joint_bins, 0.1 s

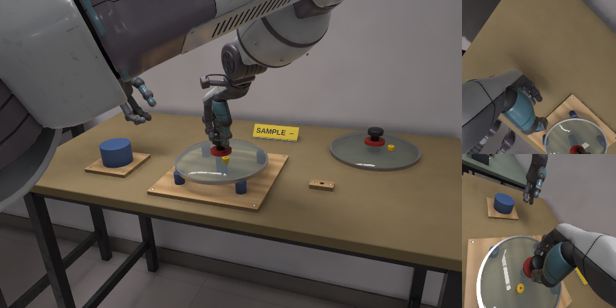R joints -34 134 40 106 99 -21 5, 740 -189 117, 0 0 -100, 70 71 0, 34, tips 21 31 153, 34 86 154, 8 85 154. L joints 118 36 -97 80 108 -75 115, 811 68 153, -22 -79 -57, -15 -55 82, 43, tips 21 -27 153, 30 -89 155, 6 -90 154. Torso joints 430. Camera -171 -568 525, 85 33 -42, 34 -94 -5

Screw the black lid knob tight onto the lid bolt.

128 127 130 132 98 122 167 42 128 128 128 128 128 128 128 128 128 128 128 128 128 128 128 128 91 128 128 128 128 128 128 128 128 128 128
